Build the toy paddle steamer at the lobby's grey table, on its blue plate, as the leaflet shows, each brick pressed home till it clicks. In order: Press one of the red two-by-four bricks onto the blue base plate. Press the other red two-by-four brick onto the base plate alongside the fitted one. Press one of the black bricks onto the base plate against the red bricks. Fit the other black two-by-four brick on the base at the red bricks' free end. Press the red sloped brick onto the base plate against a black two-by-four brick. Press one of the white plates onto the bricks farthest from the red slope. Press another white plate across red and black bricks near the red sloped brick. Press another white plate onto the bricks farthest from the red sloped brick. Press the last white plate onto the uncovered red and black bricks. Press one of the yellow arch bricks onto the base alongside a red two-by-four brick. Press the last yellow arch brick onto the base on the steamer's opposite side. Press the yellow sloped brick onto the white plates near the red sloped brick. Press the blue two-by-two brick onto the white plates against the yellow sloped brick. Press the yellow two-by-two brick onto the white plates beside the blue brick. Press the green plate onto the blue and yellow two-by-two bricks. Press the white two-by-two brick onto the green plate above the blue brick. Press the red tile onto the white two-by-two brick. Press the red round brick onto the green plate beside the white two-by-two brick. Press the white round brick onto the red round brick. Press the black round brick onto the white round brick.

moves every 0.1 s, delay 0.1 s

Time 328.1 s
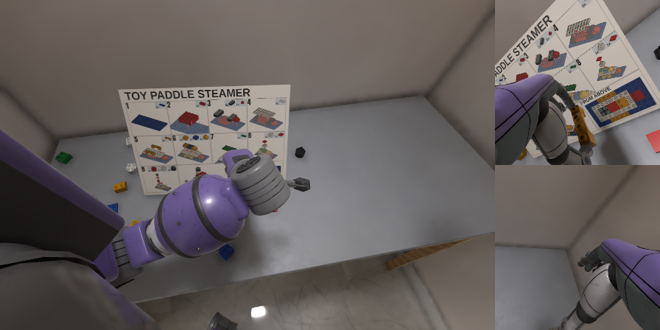C555 R593500300500600500550500587096t515488623i521606624m504606625r487607622e608499227 L491616320488599506528509404039t516490616i516417618m506455563r490457556e439598272 E530555

L439512486500476502500e482500450
L437513486500475501500
L436511487500474500500
L437510487500473500500
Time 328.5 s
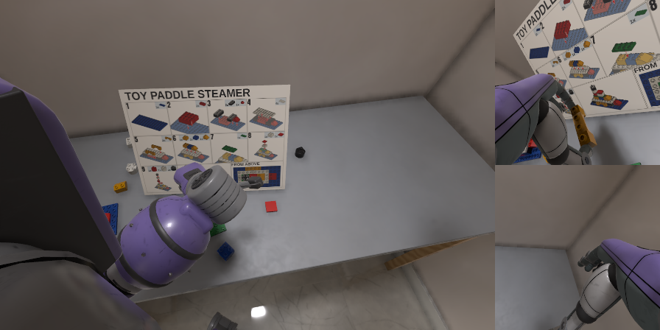C555 R593500300500600500550500587096t515488623i521606624m504606625r487607622e608499227 L464621314486599501559509420039t516490616i516417618m506455563r490457556e430598251 E530555

L437510486501472499500
L437509485501472499500e486490470
L436508485501472498500e489490473
L437507485501472498500e494491475
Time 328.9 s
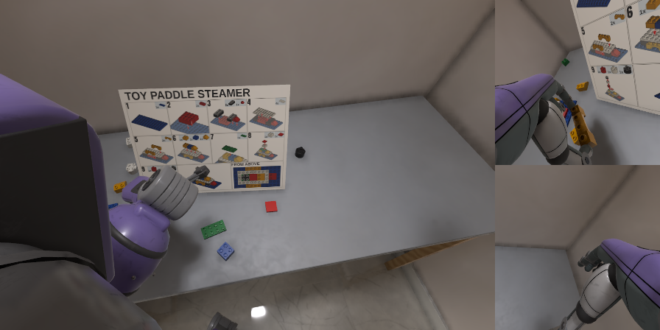C555 R593500300500600500550500587096t515488623i521606624m504606625r487607622e608499227 L441624309488599496584508446039t516490616i516417618m506455563r490457556e422594238 E530555

L436506485502471498500e497492477
L438505484503473498500e499493481
L438505483503474498500e500495485
L437505482503475498500e499495489
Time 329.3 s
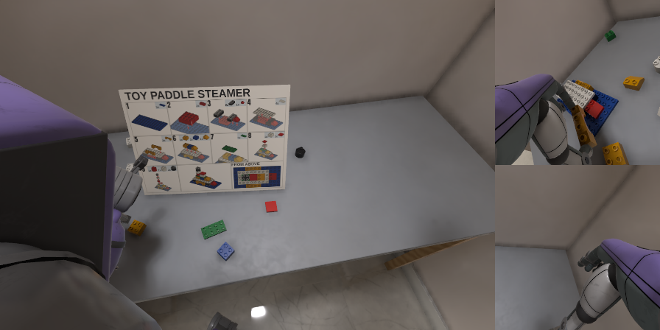C555 R593500300500600500550500587096t515488623i521606624m504606625r487607622e608499227 L411627301496600496599504489039t516490616i516417618m506455563r490457556e421590228 E530555

L441506482503478498500e498496493
L447509484503481499500e498497496
L459512487502485500500
L474515491501490500500
